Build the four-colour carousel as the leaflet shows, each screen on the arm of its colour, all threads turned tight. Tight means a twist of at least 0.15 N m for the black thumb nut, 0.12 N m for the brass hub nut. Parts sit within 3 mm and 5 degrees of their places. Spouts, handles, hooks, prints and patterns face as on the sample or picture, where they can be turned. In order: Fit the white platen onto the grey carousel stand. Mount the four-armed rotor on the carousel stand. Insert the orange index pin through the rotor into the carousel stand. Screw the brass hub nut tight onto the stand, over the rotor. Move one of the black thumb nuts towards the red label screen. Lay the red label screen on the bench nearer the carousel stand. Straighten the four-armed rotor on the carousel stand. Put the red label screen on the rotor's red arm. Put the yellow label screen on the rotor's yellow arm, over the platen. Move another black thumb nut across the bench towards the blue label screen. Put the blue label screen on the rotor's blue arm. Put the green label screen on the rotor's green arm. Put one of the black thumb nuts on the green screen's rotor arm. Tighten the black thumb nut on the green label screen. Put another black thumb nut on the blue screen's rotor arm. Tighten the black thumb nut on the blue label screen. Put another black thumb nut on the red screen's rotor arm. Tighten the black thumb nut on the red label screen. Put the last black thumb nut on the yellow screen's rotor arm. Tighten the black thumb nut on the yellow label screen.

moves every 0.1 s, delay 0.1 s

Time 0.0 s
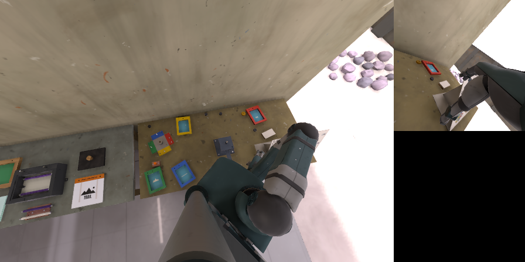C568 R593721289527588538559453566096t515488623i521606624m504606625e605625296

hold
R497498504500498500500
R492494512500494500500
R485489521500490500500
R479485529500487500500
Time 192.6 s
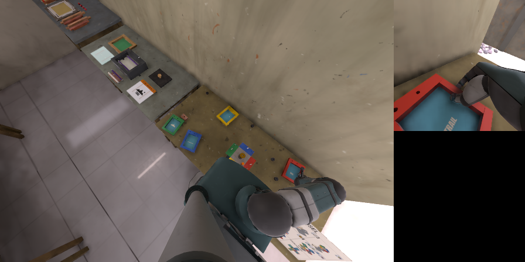C568 R702769264518588543592500461007t515531625i515562626m506543574e629643244

Rt505540479i508463478m500500497
Ri507464479m500500497
Rm500500497
R500500500m500500497
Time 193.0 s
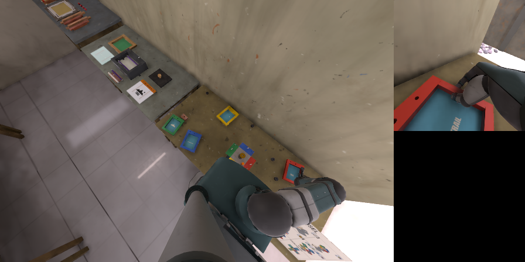C568 R702769264518588543592500461003t514534623i516560625m506543571e629643244

Rm500500497
hold
R500500500499499500500t507537481i507463479m500500497
R499500501497497501500
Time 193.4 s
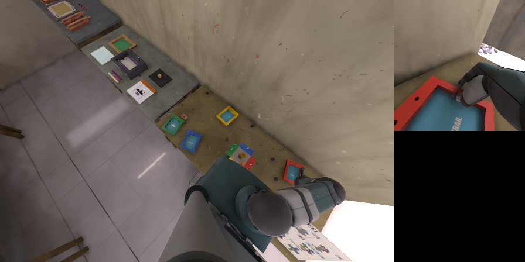C568 R702769264518588543592500461003t514534623i516560625m506544567e629644244

R499499502495495502500m500500497
R499499503492492503500
R499499505490489503500
R498499506489487503500m500501498
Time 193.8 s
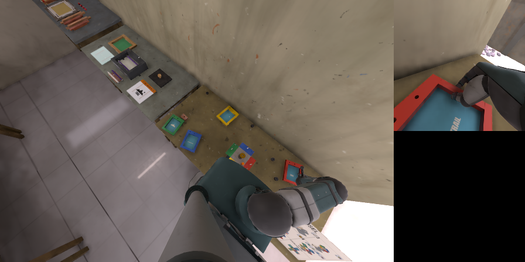C568 R701769265511592537596500470003t514534623i516560625m507544564e630642245

R497499506489486503500
R497499506489486502500
R497499506489485502500
R496500506489484501500
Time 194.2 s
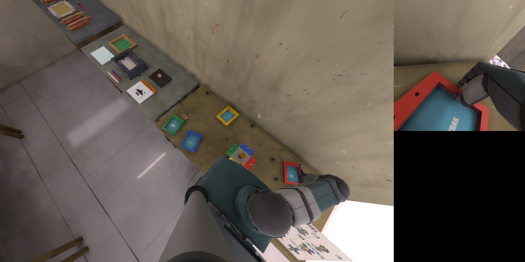C568 R700769267502597522600500491003t515534624i516560625m507545563e630640247

R495500507489484500500
R495500507489484500500
R495500507490485499500
R495500507490485498500
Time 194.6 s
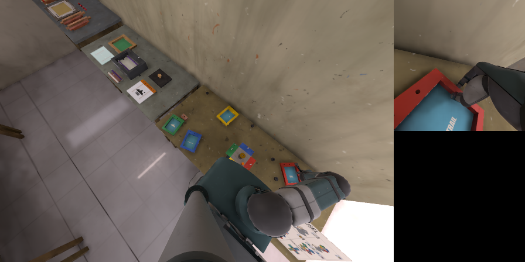C568 R697769270499600504599500517003t515534624i516560625m507545563e630638250

R494500507490484498500
R494500507490484498500
R494500507491485497500
R494500507491485496500
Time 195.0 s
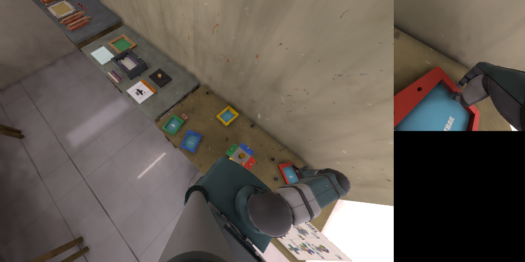C568 R695769272503600492593500537003t516534624i516560625m507545563e630637252

R493500507491484495500
R494500507491484495500
R494501507491485495500
R494501506492487494500
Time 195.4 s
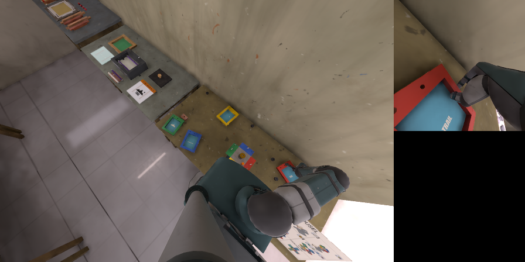C568 R693769275514597480582500557003t517534624i516560625m507545563e630636255

R495500505493489494500
R497500503495492496500
R498500502497495498500t503529487i506471486
R499500501498497499500t501510497i502489497
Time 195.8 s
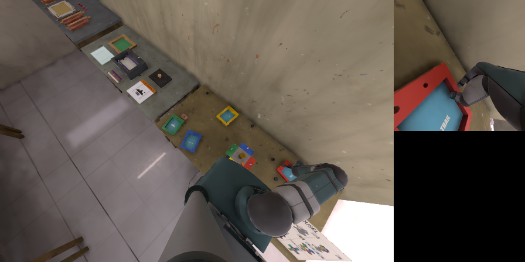C568 R692769277524594475573500568003t517534624i516560625m507545563e629636257

R500500500t500499500i500501500
Rt500497500i500503500
Rt500495500i500505500
Rt499491500i500508500m500499505
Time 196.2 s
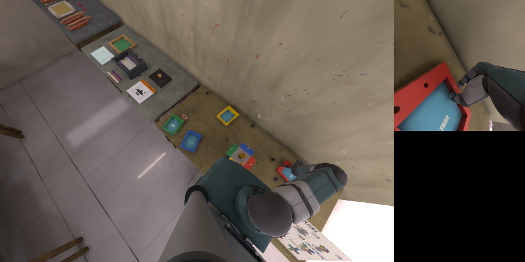C568 R691769277525593474572501570008t517531624i516563625m507545563e629636257

Rt498493500m500499504
Rt498496500i499503500m500500506
Rm500500506
Ri500499500m500500506
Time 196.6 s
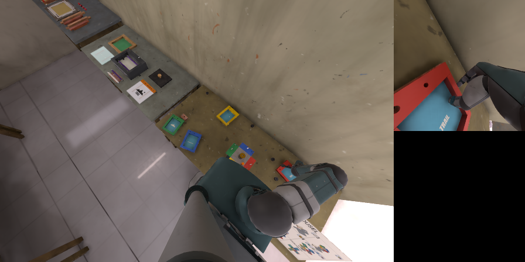C568 R691769277525593474572501570018t516524624i515570625m507544568e629636257

Rm500500505
hold
hold
R501500500502503501500
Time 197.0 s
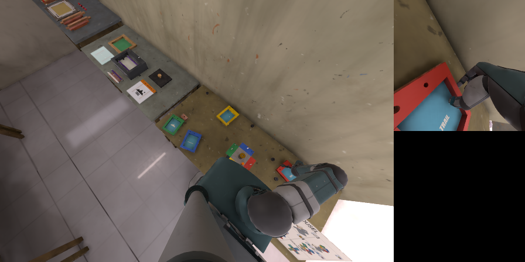C568 R691769277525593474572501570017t515524624i515569625m507544574e629636257

R501500500504505502500
R502500500505507503500
R502500500505508504500
R501501500504506504500
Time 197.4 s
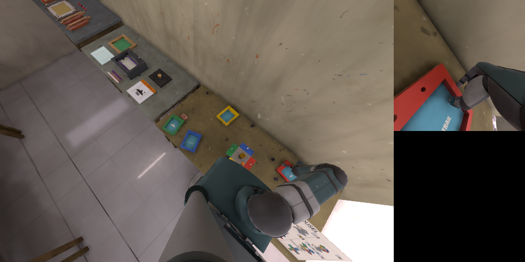C568 R692769277519596478577499563017t515524624i515569625m507544574e629636257

R501501500503504502500
R500500500501502501500
R500500500t500501500
hold
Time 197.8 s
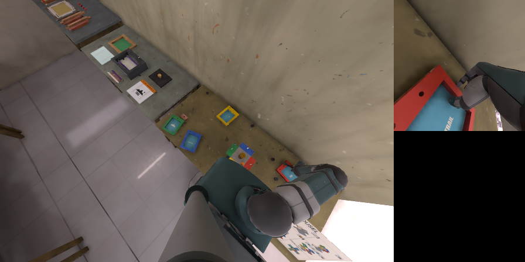C568 R692769277515597480581500559017t515524624i515569625m507544574e629637256

Rt500504500i500495500
hold
Rt500504500i500495500
Rt500504500i500495500
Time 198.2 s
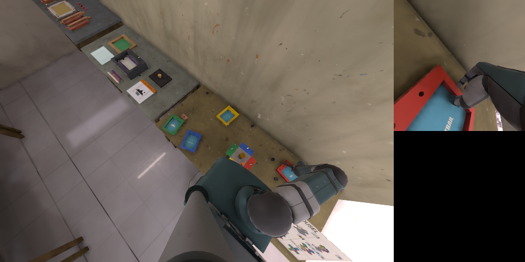C568 R692769277515597480580500559012t515527624i515565626m507544574e629637256

Ri500495500
Rt500503500i500494500
Rt500504500i501494500
Rt500506499i501493498
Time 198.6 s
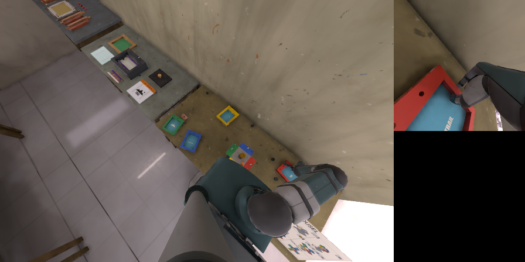C568 R692769277515597480580500559007t515530624i515560626m507544574e629637256

Rt502521493i504478491m500500498
Rt504535484i507466481m500500497
R500500500501501500500t505540479i508463477
R500500500502503501500t505540480i508462477m500500497
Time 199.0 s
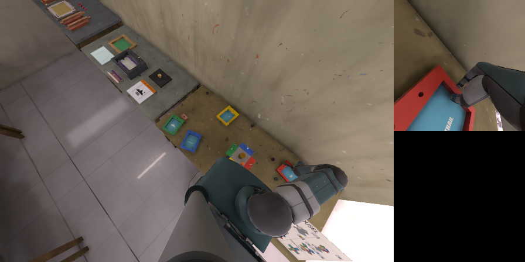C568 R692769277515597480581500559004t515532624i516558625m507544572e629637256

R501500499504506502500m500500497
R501499499505509504500m500500497
R501500499506509504500m500500497
R501500499505508503500
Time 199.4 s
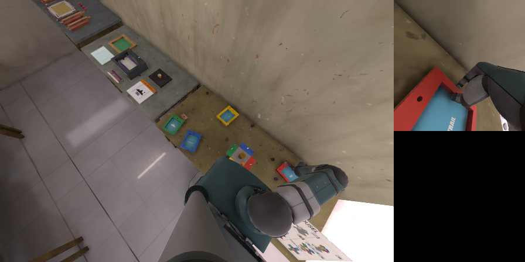C568 R692769277509598485586500551004t514532624i516558625m507544569e629637256

R500500499504506502500t507540479m500500497
hold
Rt508540479m500500497
hold
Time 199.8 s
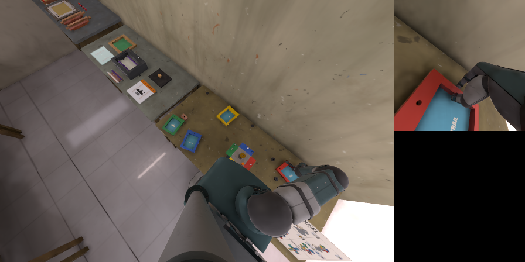C568 R692769277506599489589499545004t513532624i516558625m507544565e629637255

hold
R500489500t509539479m500501498
R500480500
R501478501
R500483500
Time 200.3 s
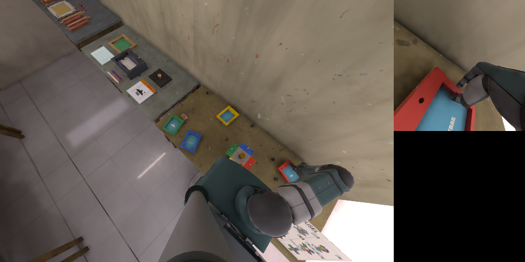C568 R692765277507599489589499545004t514532624i516558625m507545563e631632256

R500490500
R500496500
hold
hold
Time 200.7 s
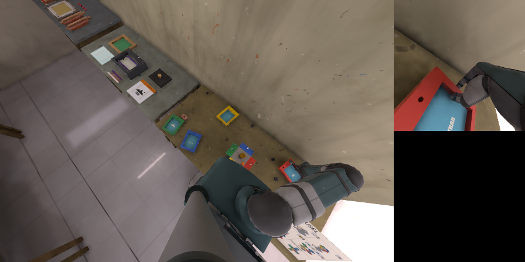C568 R692760277506599489589499545004t514532624i516558625m507545562e632627256

R500505499502503502500
R500510499504506502500
R501513499505507502500
R501514499504507502500
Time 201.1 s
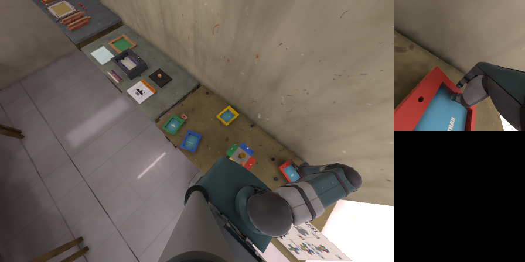C568 R692763277504600491591500541004t514532624i516558625m507545562e631629256

R500514499503505501500
R500513499t506531487i505470485
R500508500t502511497i501489496
Rt500499500i500501500
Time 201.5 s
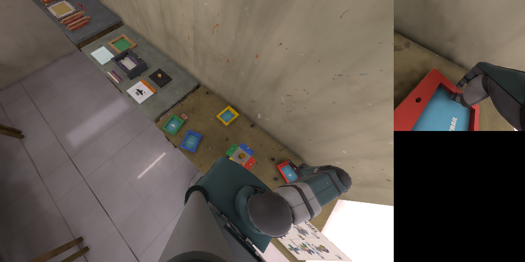C568 R692769276502600496594500534005t514532624i517558626m507545562e630637254

Rt500497500i499503500
Rt500495500i500505500
Rt501495500i500507500m500499505
Rt501497500m500499504
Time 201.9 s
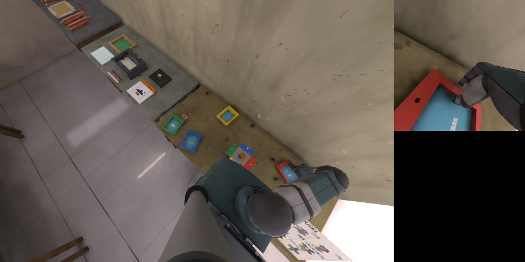C568 R692769277502600496594499535010t514529624i516561626m507545562e630637254

Rt501500500i499503500m499499508
Rm499500506
Rm500500506
Rm500499503
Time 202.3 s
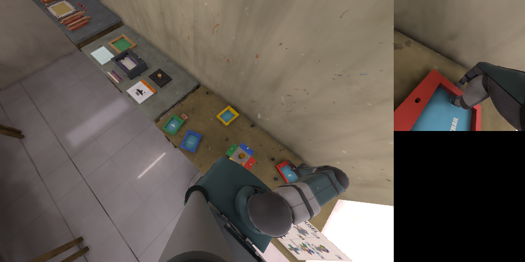C568 R692769277502600496594499535014t515527624i515567626m506544570e630637255

Rm500500502
Rm500500502
R500498500
R500490500
R500482500t500495500i500504499
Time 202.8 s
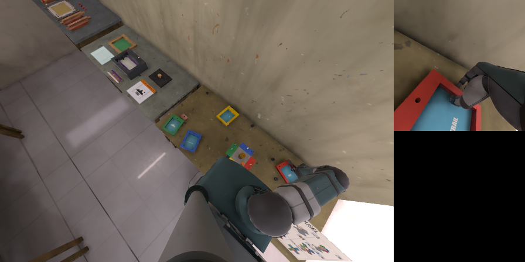C568 R692769277502600496594499535013t515527624i515567626m506543574e630636255

R500481500498497500500i500504500
R500485500496494499500i500504500
R500490501496494499500
R500495501497496499500
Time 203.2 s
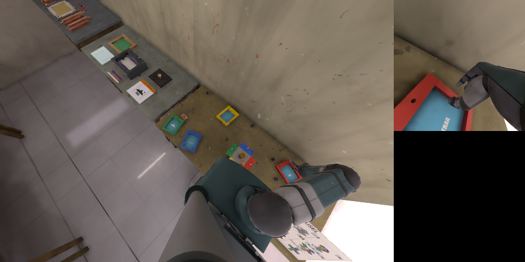C568 R692762277503600493592500538019t515523624i515570625m506543574e632628255

R500498500498497500500
R500500500499499500500
hold
R500500500
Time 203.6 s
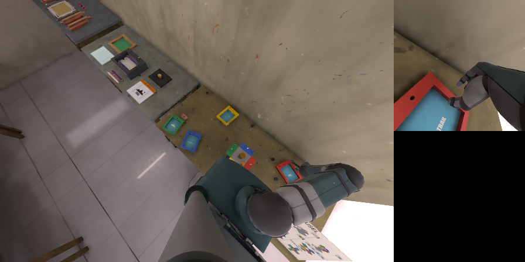C568 R692760277504599490590500543020t515522624i515571625m506543574e632627256

R500501500t500501500i500499500
R500507500t501510499i501490498m500500499
R500513500t500503500i500497500m499500500
R500514500t502514497i502486497m500500498
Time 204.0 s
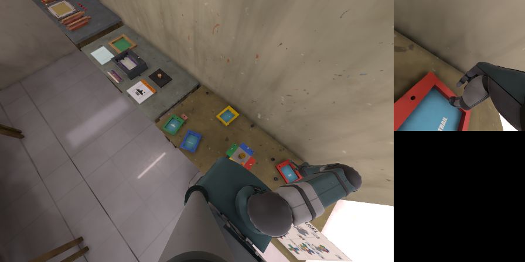C568 R692763277504599490591500542013t515527624i516566625m506543574e632628256

R500513500t500499500i500501500m500500501
R500512500t500497501i500503501m500500501
R499511500i499507502
hold
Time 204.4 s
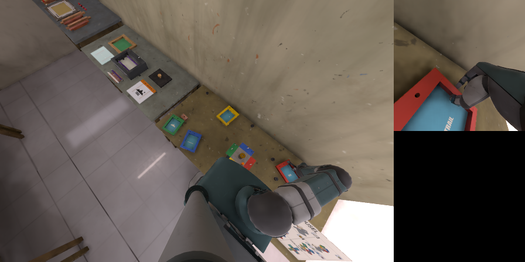C568 R692768277504599490591500542012t515528624i516566625m506543574e630635255

R500502500
hold
Rt500507500i500494500
Rt500506500
Rt500506500i500494500
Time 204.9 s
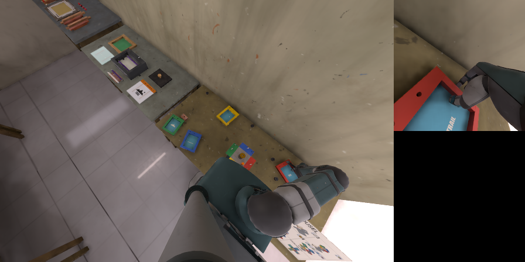C568 R692769277504599490591500542013t515527625i516567626m506543575e629637255

Rt500505500i500493500
Rt500501500i500497500
Rt501515495i502484494m500500498
Rt504530487i506471485m500500497
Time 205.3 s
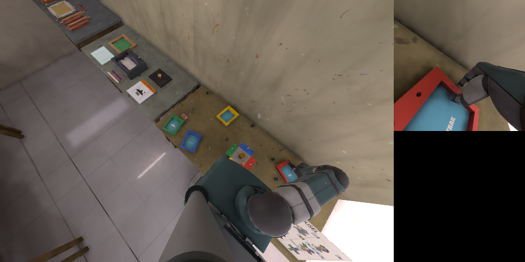C568 R692769277504599490591500542005t515531625i515560626m506543574e629636255

Rt505541478i508462476m500500497
Ri508463478m500500497
Rt505540479i508462478m500500497
Ri508462477m500500497
Rm500500497
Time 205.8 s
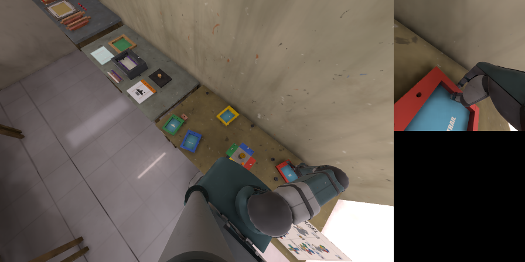C568 R692769277504599490591500542003t515533624i516559625m506544570e629637255

hold
R500494500m500500497
R500484500
R501479500m500500497
R500480500
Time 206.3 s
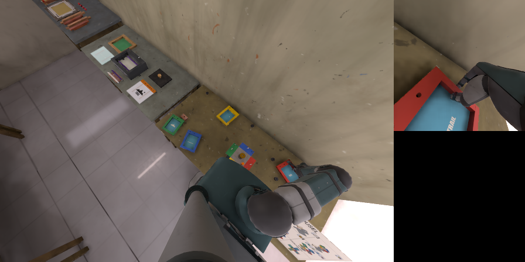C568 R692766277505599490591500542003t515533624i516559625m506544566e630633255

R500486500m500500497
R500494500
hold
hold
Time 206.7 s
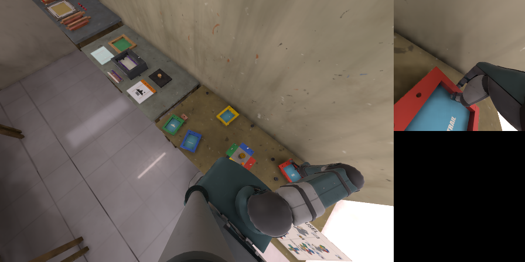C568 R692760277505599490591500542003t515533624i516559625m506544563e632627256

R496490500
R490478500500499500500
R485465501
R481457501500498500500
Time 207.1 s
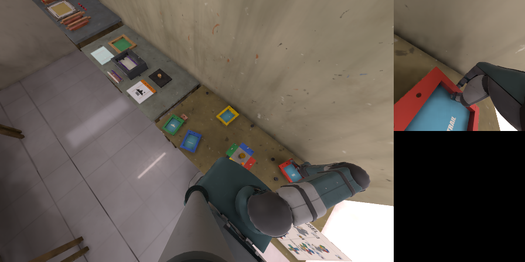C568 R690756277505599490590500543003t515533624i516559625m506544563e632621256

R478452502499498501500
R475451502499497501500
R470453502499497500500
R464457502499497500500
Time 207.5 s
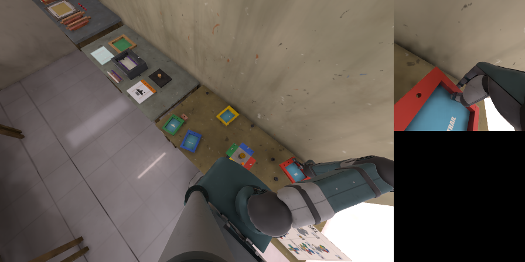C568 R681737277505599490589500546003t515533624i516559625m506544563e632599258

R457465503499496501500
R452474504499495501500
R447487504499494500500
R444497504499493500500
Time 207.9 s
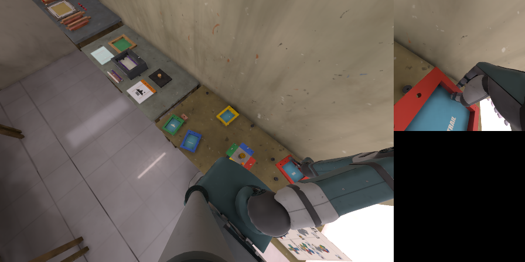C568 R664721278506599490586500551003t515533624i516559625m506544563e626581261

R444503504499492500500
R444507504499491500500
R445511504499491500500
R447513505499490500500
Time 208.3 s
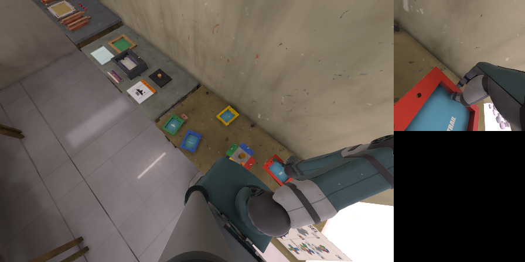C568 R640722279509599489579500561003t515533624i516559625m506544563e622581268

R453511504499491501500
R463509503500492501500
R477510502500495500500
R490511502
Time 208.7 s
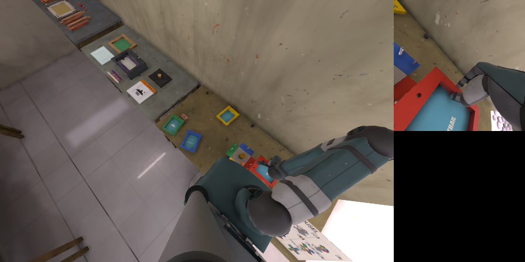C568 R620726280510599490570500571003t515533624i516559625m506544563e620589277

R498508501
hold
hold
hold
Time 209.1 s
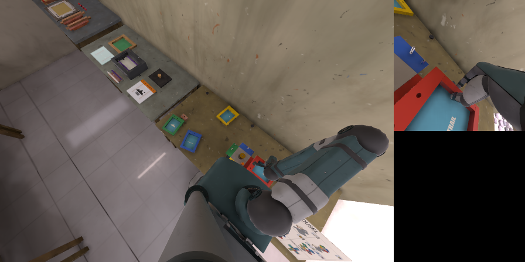C568 R618730281511599490569500572003t515533624i516559625m506544563e620594280

R499501500
R500503501
R500505501
R499505501500500501500
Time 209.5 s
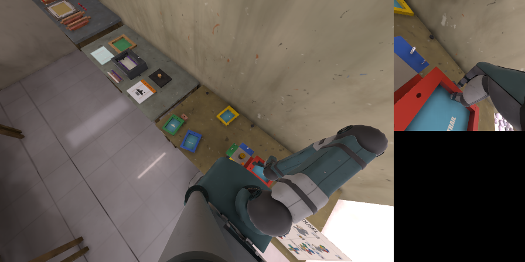C568 R618730281510599490569500572003t515533624i516559625m506544563e620594280

R499505501
R500506501
R500506500
R500505500
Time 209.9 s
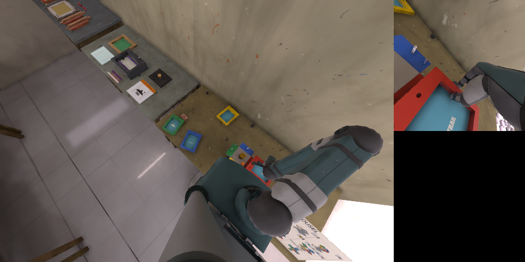C568 R618733281510599490569500572003t515533624i516559625m506544563e620597280

R500505500
R500505500
R500506500
R500506500
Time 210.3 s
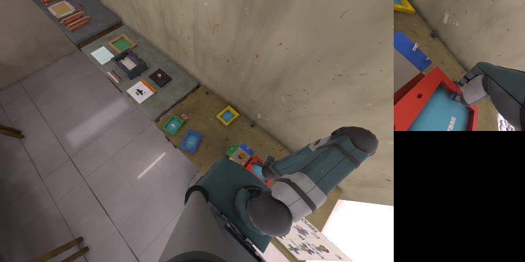C568 R617735281510599490569500572003t515533624i516559625m506544563e620599281

R500506499
R500505499
R500505499
R500506499
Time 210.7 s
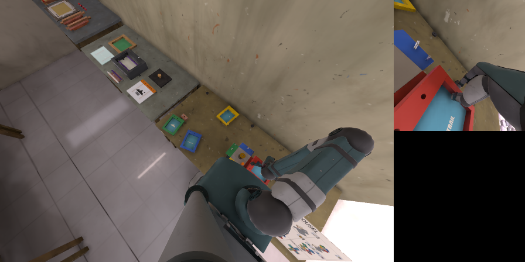C568 R617737281509599490569501572003t514534624i516559625m506544563e620602281

R500506499
R500506499
R500506499
R500506499
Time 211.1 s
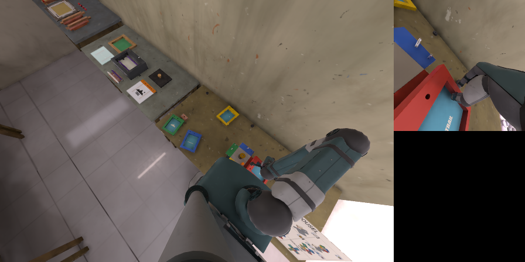C568 R617740281509599490569501572003t514534624i516559625m506544563e620604281

R500505499
R501503499t507539479m500501500
R501502499
hold
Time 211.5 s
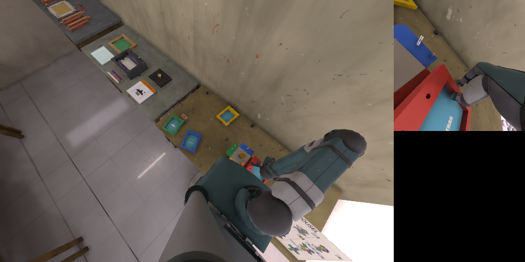C568 R617742281509599490569501572003t514534624i516559625m506544563e621606281

hold
R501498500
R501494500
R500493500
R500494500
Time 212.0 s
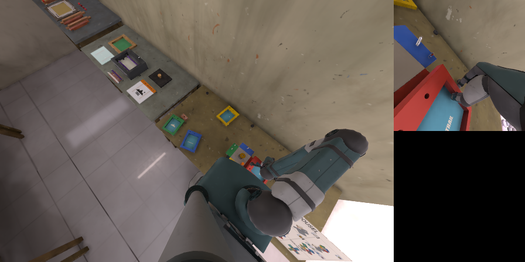C568 R617741281509599490569501572003t514534624i516559625m506545563e621605281

hold
hold
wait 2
R500499499
hold
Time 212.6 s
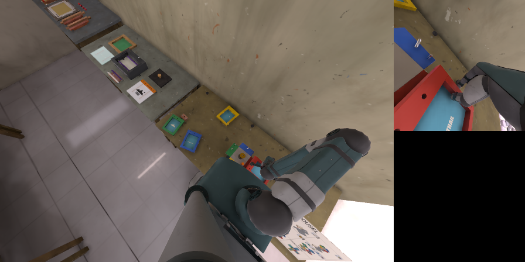C568 R617739281510599490569500572004t514534624i516559625m506545563e620603281

Rt508539479
hold
hold
R506491497499501500500
R513483493499503499500
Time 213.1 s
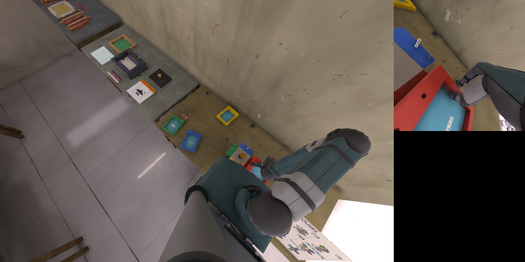C568 R617739281510599490569500572004t515534624i516559625m506545563e620603281

R524479487499506499500
R539478483499509498500i507465479
R550476479499510497500
R557476477499510496500
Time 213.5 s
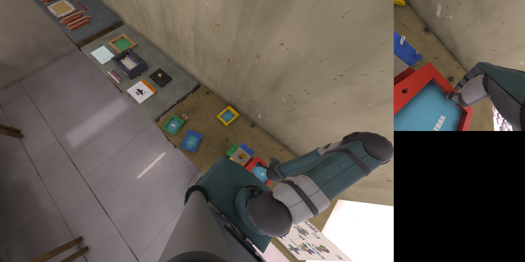C568 R626731276509599487574502567008t526524626i518550622m506545563e625594273

R551482473498509498500t497535480i505479486
R547486473498509498500t495533481
R539491477498507498500t488499503i498511506m500499511
R521497487t488499503i498510506
